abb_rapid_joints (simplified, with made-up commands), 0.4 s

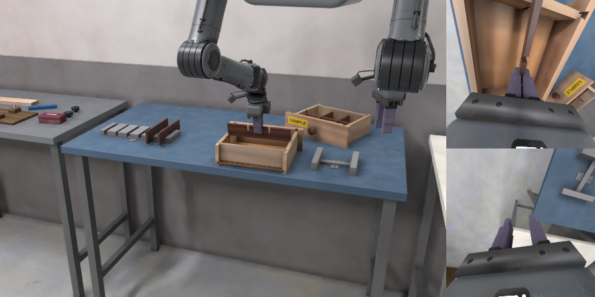R joints -48 8 -7 138 -23 -90 86, 157 -195 236, 1 0 -100, 79 61 1, 36. L joints -35 -3 -1 111 11 -59 -88, 269 261 112, 28 7 -96, 93 23 29, 7. Torso joints 767. Base. Camera -1108 -471 654, 78 50 -37, 54 -84 -1
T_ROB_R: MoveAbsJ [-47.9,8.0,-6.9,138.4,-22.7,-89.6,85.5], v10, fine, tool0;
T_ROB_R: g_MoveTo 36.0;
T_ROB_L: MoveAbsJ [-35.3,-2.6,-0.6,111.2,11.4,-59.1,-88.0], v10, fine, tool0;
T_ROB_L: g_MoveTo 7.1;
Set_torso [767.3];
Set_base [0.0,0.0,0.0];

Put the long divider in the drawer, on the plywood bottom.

T_ROB_R: MoveAbsJ [-47.9,8.0,-6.9,138.5,-22.7,-89.7,85.4], v10, fine, tool0;
T_ROB_L: MoveAbsJ [-24.5,-3.5,3.3,104.1,8.7,-78.2,-88.7], v150, fine, tool0;
T_ROB_L: g_MoveTo 0.3;
